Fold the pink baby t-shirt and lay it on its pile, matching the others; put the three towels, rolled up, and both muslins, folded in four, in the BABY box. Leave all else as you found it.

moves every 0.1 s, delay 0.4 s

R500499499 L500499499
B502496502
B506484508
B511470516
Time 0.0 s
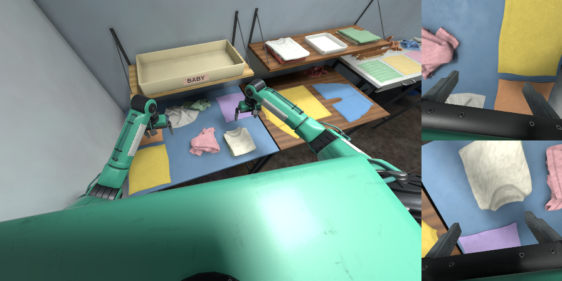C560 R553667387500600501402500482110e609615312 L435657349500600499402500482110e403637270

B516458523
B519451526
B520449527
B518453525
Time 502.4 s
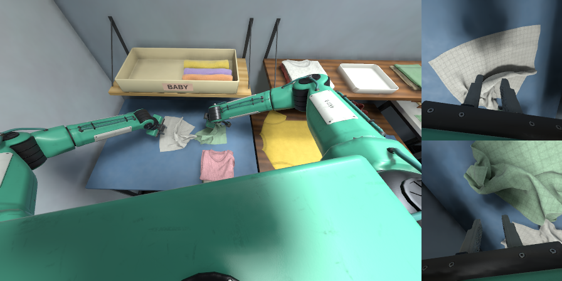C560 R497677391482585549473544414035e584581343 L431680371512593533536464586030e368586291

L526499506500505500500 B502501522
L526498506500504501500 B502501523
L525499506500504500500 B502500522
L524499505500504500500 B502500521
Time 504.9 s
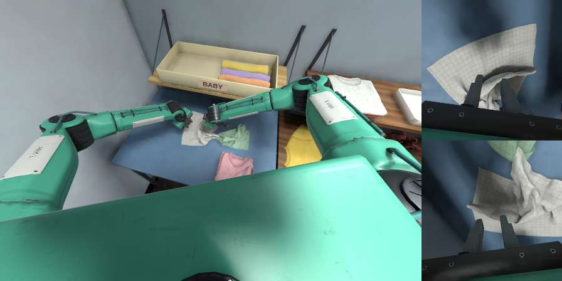C560 R496676387484587547463539416029e583583342 L467679383519593531561464570030e393589308

R488498483495516504500 L497497510505512504500
R487498484495515503500 L498498509505512505500
R488499485495515503500 L498498509505511505500
R488499486495516503500 L498498509505511505500
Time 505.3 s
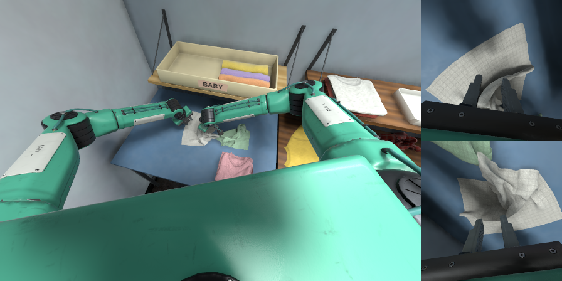C560 R491676379489590542442528424029e581587341 L466679388518592535576464554028e395588310

R488499487496516503500 L498498509505511505500
R488499488496516503500 L498498509505511505500
R486499489496516503500 L498498509505511505500
R486499491497516502500e482508498 L499498508505510505500
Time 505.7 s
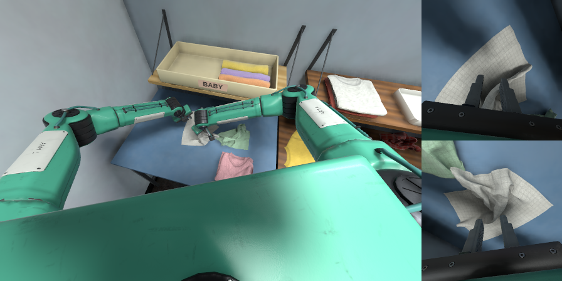C560 R486676372493593536424518438029e576590341 L465678393519591538587467537028e396587311

R484499491497516502500e480506499 L499498508505510506500
R483499491497516502500 L499498508505510506500e508496505
R482499493497516502500 L498498508505510505500
R481500493497515502500 L498498508504509505500
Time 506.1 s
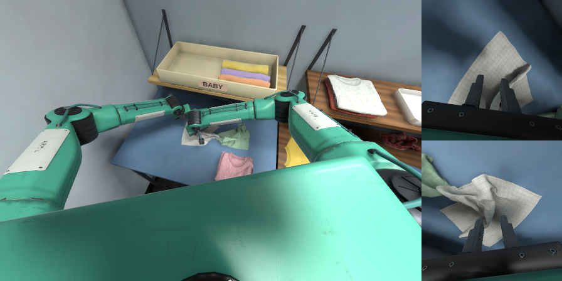C560 R480676367497595531410511458029e570595340 L464678397519589541594471519028e398586312

R480500494497515502500 L499498508504509505500
R480500495498516502500 L500498508505509505500
R479499497499516502500 L500498507505509505500
R478500497498516502500 L499498507504509506500
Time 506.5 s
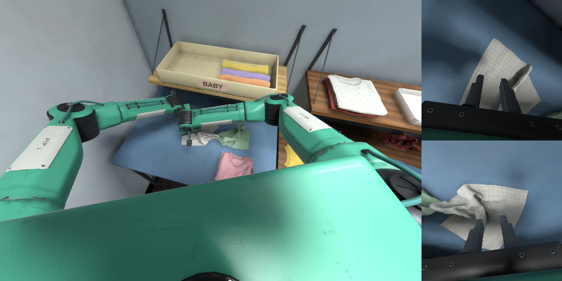C560 R473675364501596527402506481029e561598339 L463678401518587545598479502028e400584314

R480500498498515501500 L499498507504508505500
R488500498499509501500 L501498503503505503500
L500499500
R502499499501500500500
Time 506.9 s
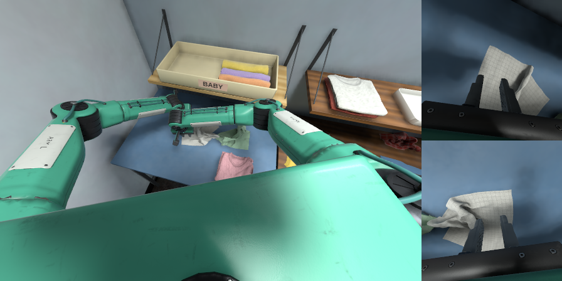C560 R464676362504597522400503505029e551602336 L463677405518586548598486487028e402583315

hold
hold
R500504500e498501501 L501504498e504505501
R500512499e498509501 L501512498e504513501
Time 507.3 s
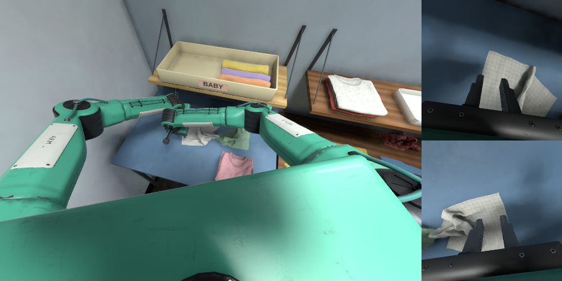C560 R458676362506598519402502519029e545604334 L463677408518585550597492479028e404583316

R501519499e498518500 L501519499e504522501
R501523499e498523499 L501523499e504526500
R500524500e498523498 L501523499e504526500
R500521499e498522499 L500520498e503523500
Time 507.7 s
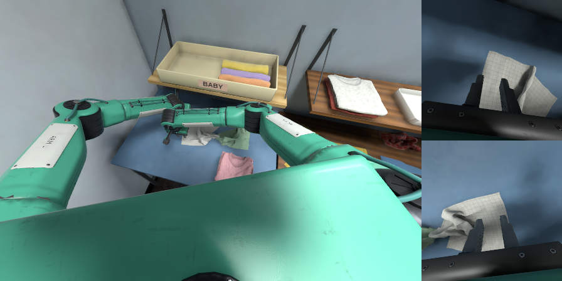C560 R458677362506598520402502519029e544603335 L463678408518585550597492479028e404583316

R501517499e499520500 L500517498e502521501
R501512499e500518502 L500513499e501518501
R500505499 Le501511501
hold
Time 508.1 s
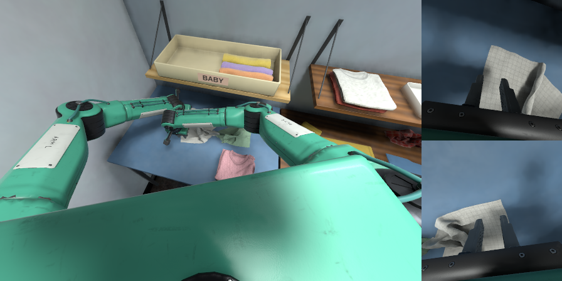C560 R458678362506598520402502519029e544603334 L463679407518585550597492479028e404584316

L501498498
hold
R501500499
R501501500 L500500499499500501500
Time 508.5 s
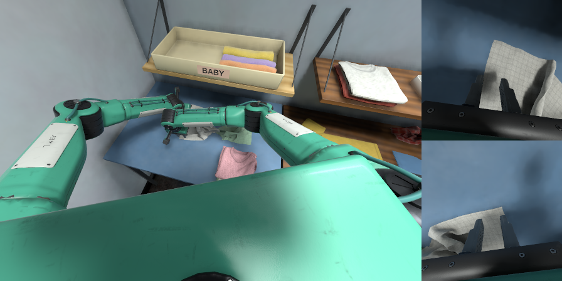C560 R458676362506598520402502519029e544603335 L463677407518585550597492479028e404583316

R499505501499497500500 L499501500495501502500
R497509502499494500500 L499501500492503504500
R496510503499493500500 L499501500490504505500
R496510503498493501500 L499502500489504505500
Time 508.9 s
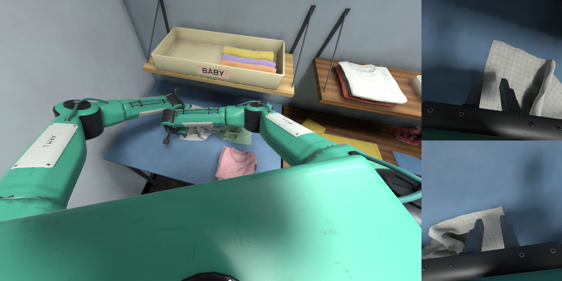C560 R458676362506598520402502519029e544603335 L463677408518585550597492479028e404583316

R495511502498493501500 L499502500489503505500
R496510502499494500500 L500501499491503504500
R498506501500496500500 L500500499494502503500
L499499499498501501500
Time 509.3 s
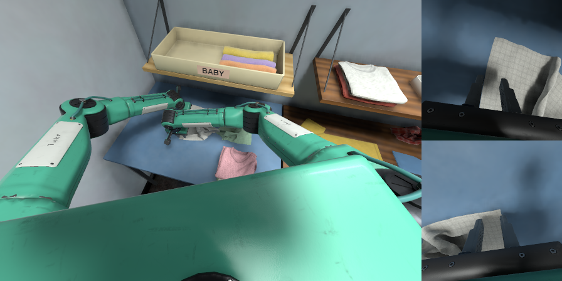C560 R457680363505598519401503512029e543604334 L462678408515590540597495476028e408583318

hold
L499500499
hold
hold
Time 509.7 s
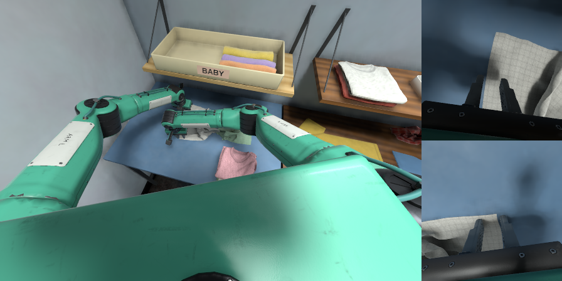C560 R455683365503598517400502503029e540605333 L461679409511596527596497472028e416585319

R501503500500500501492
hold
R500503499500500500492
hold
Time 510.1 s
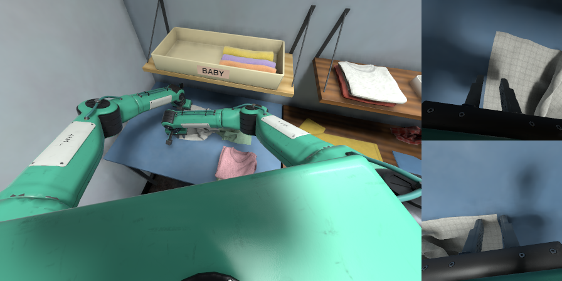C560 R455683365503598517400502503029e540605333 L461679409511596527596497472028e416585319

R500503499500500500495
hold
R501503498500500501497
hold
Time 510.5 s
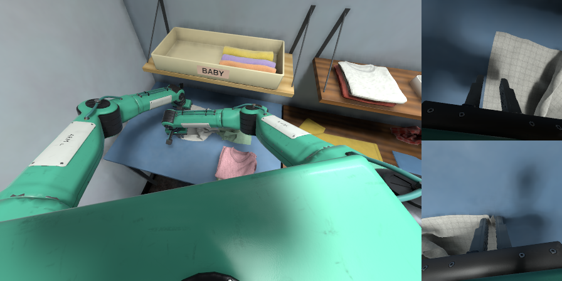C560 R455683365503598517400502503013e540605333 L461679409511596527596497472028e416585319

R501503498500501500497
hold
R501503498500500500500
hold
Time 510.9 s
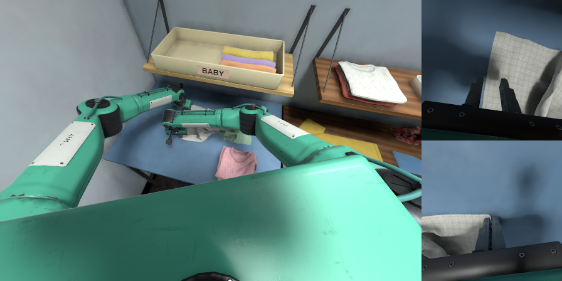C560 R455683365503598517400502503002e540604333 L461679409511596527596497472028e416585319

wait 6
R500500494
R499497489
R497497484500502500500
R495497481500504500500
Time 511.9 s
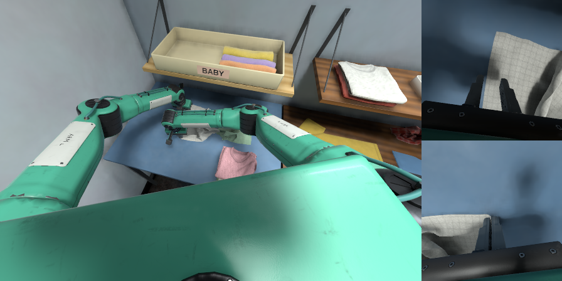C560 R455683365503598518400502503002e540605333 L461679409511596527596497472028e416585319

R493498477500506501500e494503497
R491499473500508501500e492504495
R490500470500511500500e489507492
R489499469500512501500
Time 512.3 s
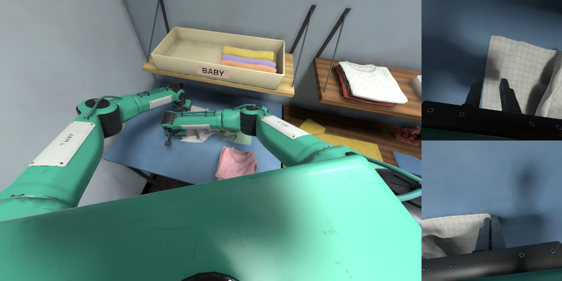C560 R454683361503598517400502504002e541605332 L461679408511596527596497472028e416585319

R494499480500508501500
R498499493500503500500
hold
hold
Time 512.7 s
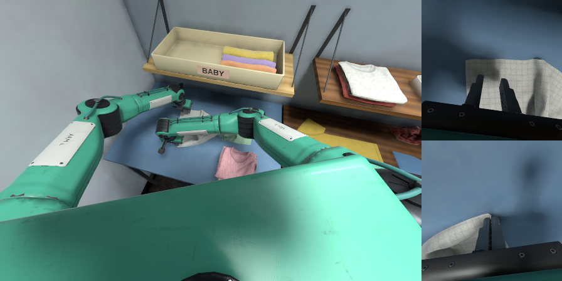C560 R450683350504599517401501516002e538607330 L461679408511596527596497472028e416585319

hold
R501499499
hold
hold
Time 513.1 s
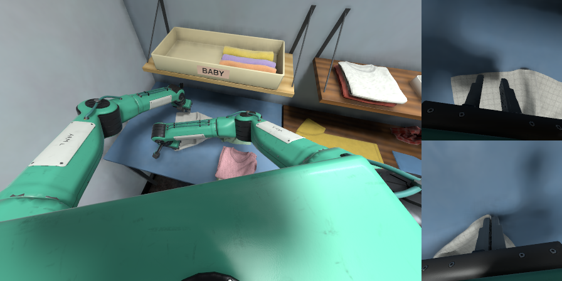C560 R448683345505599516403501524002e536609329 L461679409511596527596497472028e416585319

L487499499497493501500
L474500499493487501500
L471502499493486501500
L476503499494488501500
L481503499496491502500
L486503498498494502500
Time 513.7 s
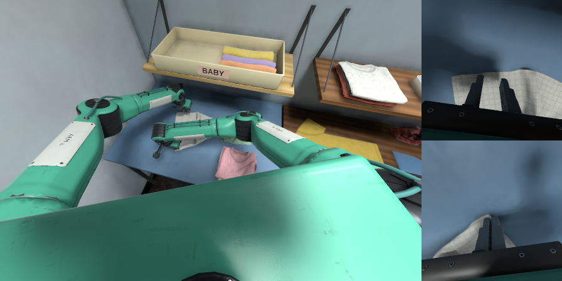C560 R448683345505599516403501524002e536609329 L459679409510596526597497476028e416585319

L491503498
L493504498
L496506498500500500500
L498507497
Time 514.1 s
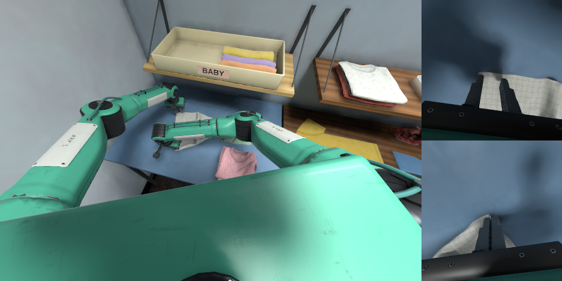C560 R448683345505599516403501524002e536609329 L448681409504598518600497494028e418587319

L500504497
hold
hold
L501501499
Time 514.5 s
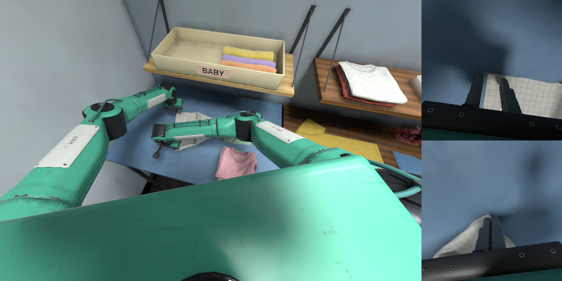C560 R448683345505599516403501524002e536609329 L445684409503598517600498497028e419588318

L501502498
hold
L500502498
hold
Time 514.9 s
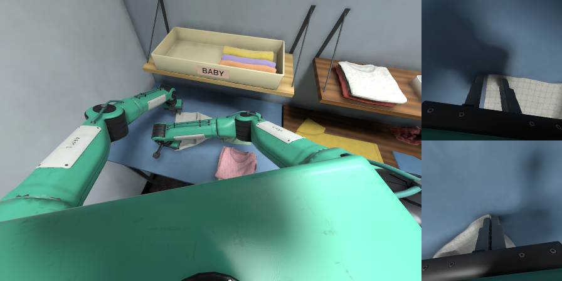C560 R448683345505599516403501524002e536609329 L444685409503598517600497497028e419589318

hold
L500502498500500500492
hold
L500502498500500501492
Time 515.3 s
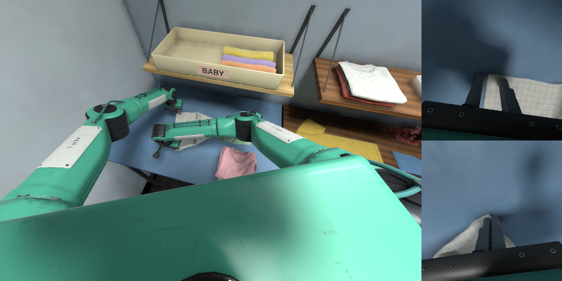C560 R448683345505599516403501524002e536609329 L444685409503598518600497497028e420590318

hold
L500502498500500501494
hold
L500502497500500500497
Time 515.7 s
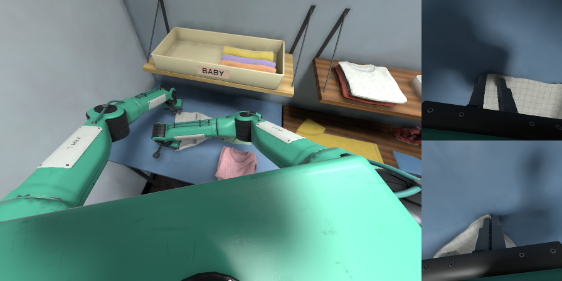C560 R448683345505599516403501524002e536609329 L444685409504598517600497497020e420590318

hold
L499502498500500500497
hold
hold
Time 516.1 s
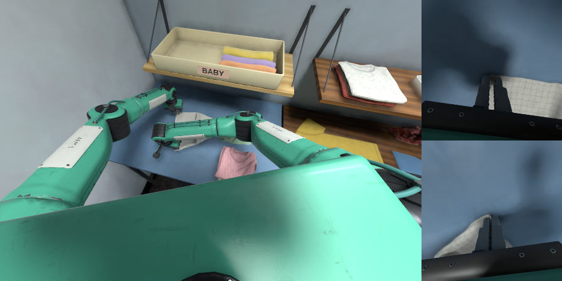C560 R448683345505599516403501524002e536609329 L445685409503598517600498497008e421590319

hold
hold
hold
hold
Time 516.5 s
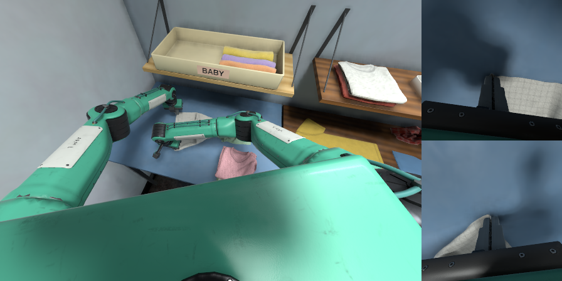C560 R448683345505599517403501523002e536609329 L445685409504598517600497497001e420590318

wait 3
R504499498500494500500 L498502496500498500500
R507498497500488499500 L497501493500495500500e495497500
R508497497500486499500 L496499492500493500500
R508496497500486498500 L496497492501492499500
R510495497500486498500 L496494491501491499500
R511494496500486498500 L497492490500491499500
R512494495500485498500e510491508 L497490490500490498500
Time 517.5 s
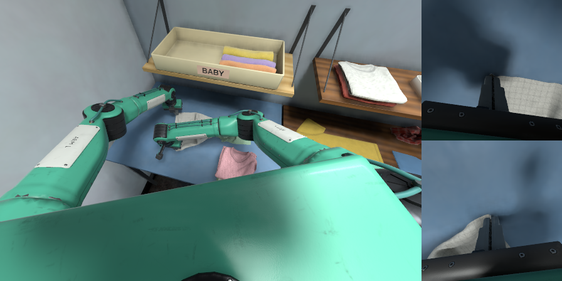C560 R450682344504598517401502512002e538609330 L444685408503598517600497502001e418588318

R513493496500485497500 L496490490500490498500
R513492496500486497500 L495490490501490498500
R514492496500486497500 L495489490501489497500
R516489497501486497500 L494487488501488497500
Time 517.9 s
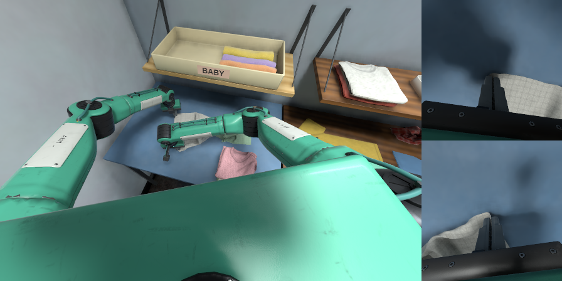C560 R454680343503598518401505490002e543607332 L442683404502598518599495515001e411585317

R518485498502486496500 L494483487502488496500e478486494
R521481499503485494500 L493479486503487494500e474483492
R523477501505485493500 L492476485504486493500
R524473503505486493500 L492474483505485493500
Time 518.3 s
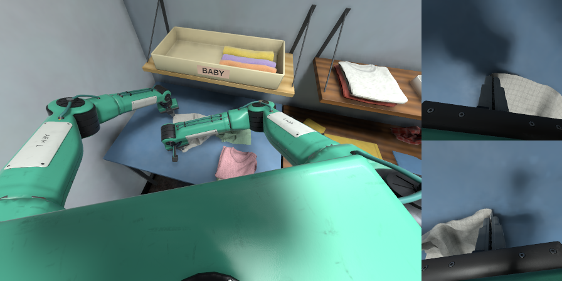C560 R460677341503598519406509468002e548602335 L440678400503598520595491531001e402581316

R524472504505487492500e513474512 L493472484505485493500
R523471505504486493500e511473511 L494471486504486493500
R521471507503486493500e513473510 L495470487503486493500
R520470509503487494500 L497470488503486494500
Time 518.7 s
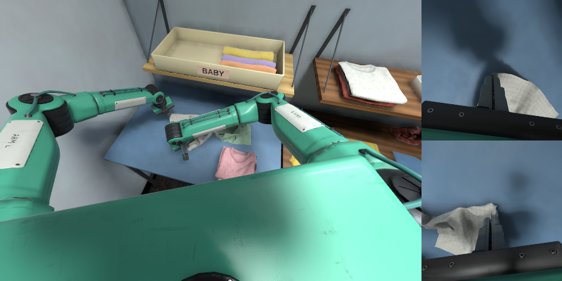C560 R469669342506596526416519449002e554595340 L436670394507596526585481549001e389573312

R519470511502487496500 L499470489502487495500
R518469513502487497500 L499468490502487497500
R518468515502487498500 L500467490502486498500e491483493
R517466517502487499500 L500466491502487499500e494480496
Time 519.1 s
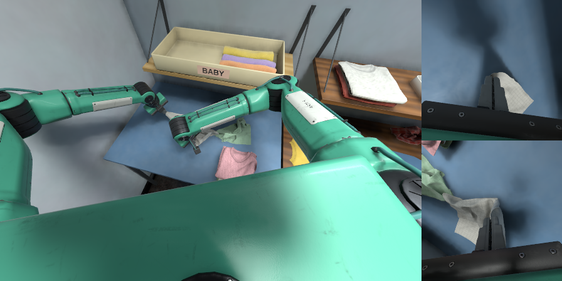C560 R478656345510594534431531435002e560584345 L433657388510594534570469565001e376565305

R516467517502488499500e525472502 L500467492502488500500
R514469516503489499500 L500469493502489500500
R511469515503490500500 L500468494502490499500
R510472513502491500500 L500472494502491499500
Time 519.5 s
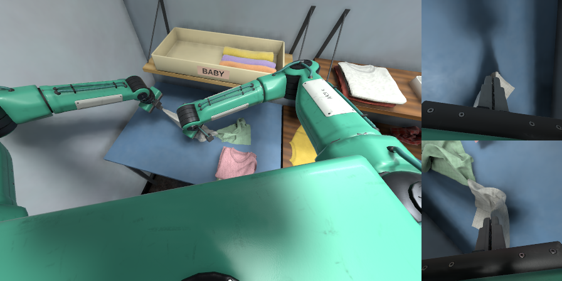C560 R486643351506592538447536423002e570573347 L433644384506592539553464577001e370559300

R509472512502492499500 L501472496502492499500
R508474511502493499500 L501474497501493500500
R507475510501494499500 L501474497501494500500
R505476509501495500500 L501476497501495500500
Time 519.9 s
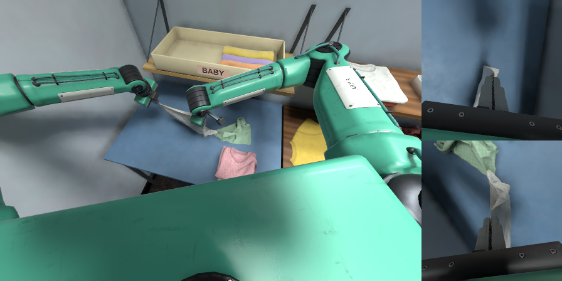C560 R491628358500591542460539417002e580561347 L432629382501591542540461583001e367550298

R504478508501496500500e508485498 L501478497501496500500
R503486505 L501486498501497500500
L501495499
hold
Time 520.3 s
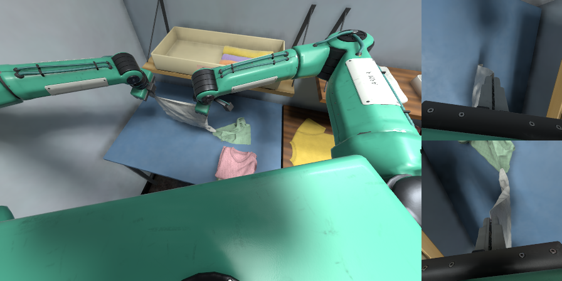C560 R495617363497590544469541414002e587553346 L432618381497590544531459586001e366546296

hold
R500498499
hold
hold
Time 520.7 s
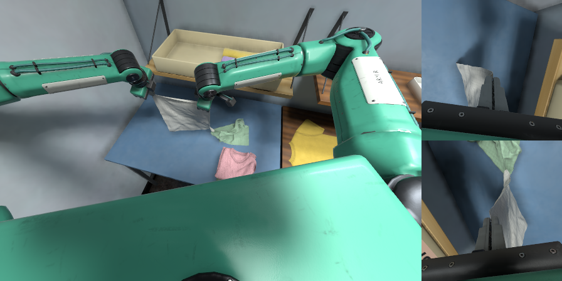C560 R495615365496589545472542414002e589552345 L432616381495589545528458586001e366544296

hold
hold
hold
hold
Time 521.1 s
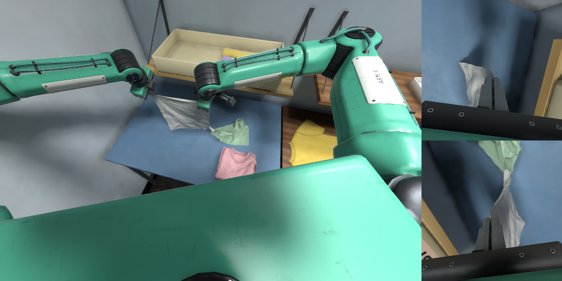C560 R495615365496589545472542414002e589551345 L432616381495589545528458586001e367544296

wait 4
R492494495 L491494496
R483490492 L483489493
R481490492 L481489491
R484493492 L484493492
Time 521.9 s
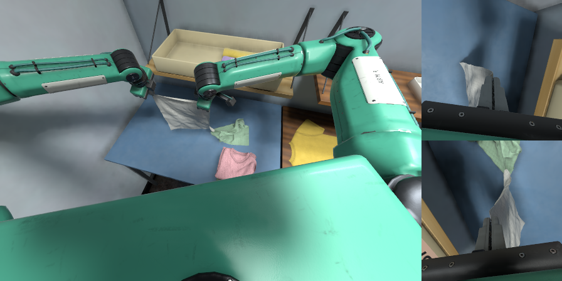C560 R495615365496589545472542414002e589552345 L432616381495589545528458586001e367544296

R488496493 L488497494
R492499495 L491499494
R494501495 L494500495
L497500497
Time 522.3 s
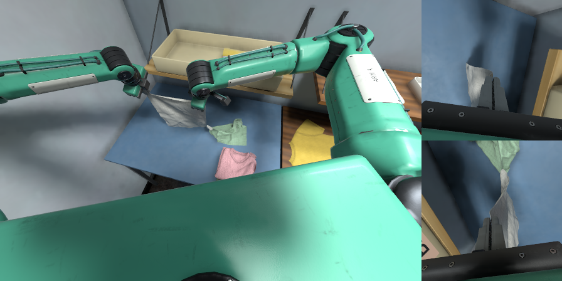C560 R490612363496589545472542414002e584550347 L427613378495589545528458586001e363543292

R505499501 L504499501
R512497506 L512497506
R518497510 L519496510
R520497512 L521496511e516497518
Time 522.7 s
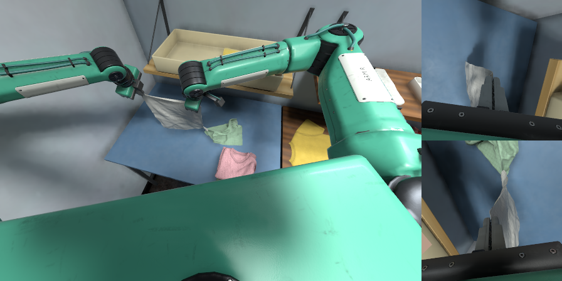C560 R485611361496589545472542414002e579551348 L422613376495589545528458586001e359543288

R517498510 L517497509e514497515
R512499506e511497497 L512498507
R508499504 L507499505
R506498503 L505499503
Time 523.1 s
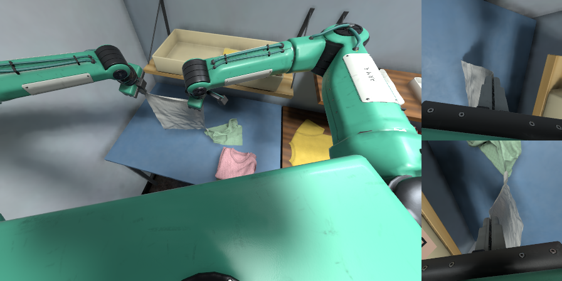C560 R489611363496589545472542414002e583550347 L426612379495589545528458586001e362543292

L503499501
hold
R500499499
L500499499
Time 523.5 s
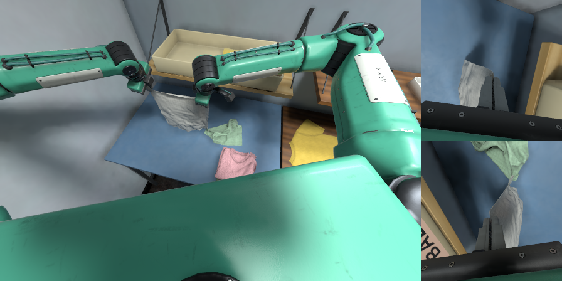C560 R494611367495589545472542414002e589550345 L431612383495589545528458586001e367542296

hold
hold
hold
hold
